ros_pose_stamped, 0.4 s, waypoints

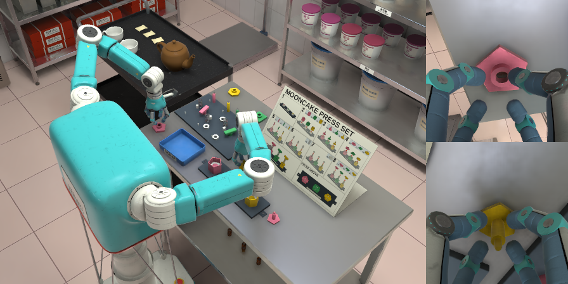R 504 -70 33, 0 -1 -100, -98 18 0, 29, tips 0 -21 123, 21 0 123, 0 22 124, -21 0 123. L 339 321 52, 0 0 -100, 61 -79 0, 33, tips 0 23 123, 23 0 123, 0 -23 123, -23 0 123. Base. Camera -262 -998 1339, 39 59 -71, 83 -56 -1
right_pose: {position: {x: 0.5037, y: -0.0699, z: 0.0329}, orientation: {x: 0.642, y: -0.767, z: 0.003, w: 0.002}}
right_gripper: {position: 0.0293}
right_thumb: {thumb_x: 0.0000, thumb_y: -0.0211, thumb_z: 0.1234}
right_index: {index_x: 0.0209, index_y: 0.0000, index_z: 0.1232}
right_middle: {middle_x: 0.0000, middle_y: 0.0215, middle_z: 0.1235}
right_ring: {ring_x: -0.0214, ring_y: 0.0000, ring_z: 0.1232}
left_pose: {position: {x: 0.3390, y: 0.3207, z: 0.0515}, orientation: {x: 0.946, y: 0.323, z: -0.002, w: 0.002}}
left_gripper: {position: 0.0331}
left_thumb: {thumb_x: 0.0000, thumb_y: 0.0232, thumb_z: 0.1233}
left_index: {index_x: 0.0231, index_y: 0.0000, index_z: 0.1228}
left_middle: {middle_x: 0.0000, middle_y: -0.0233, middle_z: 0.1230}
left_ring: {ring_x: -0.0228, ring_y: 0.0000, ring_z: 0.1230}
base: {forward: 0.0000, left: 0.0000, turn_left: 0.000}

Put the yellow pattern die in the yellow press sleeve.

right_pose: {position: {x: 0.5037, y: -0.0705, z: 0.0329}, orientation: {x: 0.642, y: -0.767, z: 0.003, w: 0.002}}
right_gripper: {position: 0.0171}
right_thumb: {thumb_x: 0.0000, thumb_y: -0.0152, thumb_z: 0.1234}
right_index: {index_x: 0.0159, index_y: 0.0000, index_z: 0.1232}
right_middle: {middle_x: 0.0000, middle_y: 0.0155, middle_z: 0.1235}
right_ring: {ring_x: -0.0129, ring_y: 0.0000, ring_z: 0.1233}
left_pose: {position: {x: 0.3389, y: 0.3206, z: 0.0515}, orientation: {x: 0.946, y: 0.324, z: 0.002, w: 0.007}}
left_gripper: {position: 0.0321}
left_index: {index_x: 0.0233, index_y: 0.0000, index_z: 0.1222}
left_middle: {middle_x: 0.0000, middle_y: -0.0238, middle_z: 0.1221}
left_ring: {ring_x: -0.0225, ring_y: 0.0000, ring_z: 0.1222}
base: {forward: 0.0002, left: 0.0000, turn_left: 0.000}
